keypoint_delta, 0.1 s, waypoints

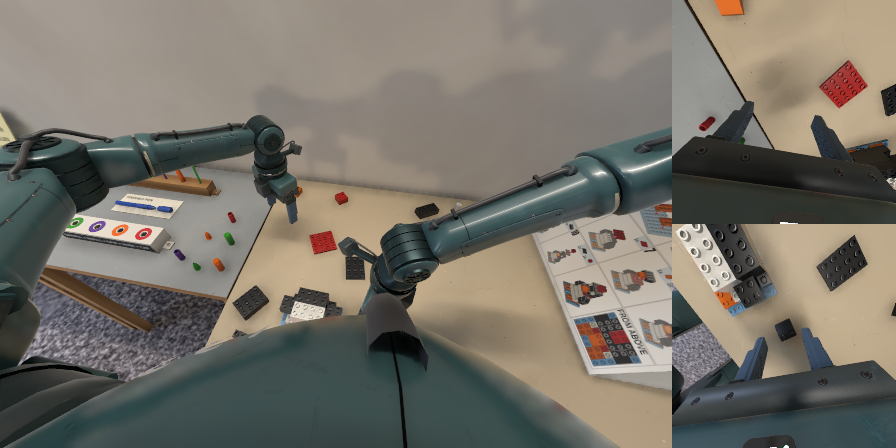R 71 478 191, -11 99 6, 43 -1 90, 49. L -140 472 448, 0 100 -1, 71 -1 -70, 81. Base. Head 10 50. Camera 562, 0 77 64, 100 0 0

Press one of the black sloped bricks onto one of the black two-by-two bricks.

R510532500506500492483500501 L500500499500501501501500501 B499500500 E498499
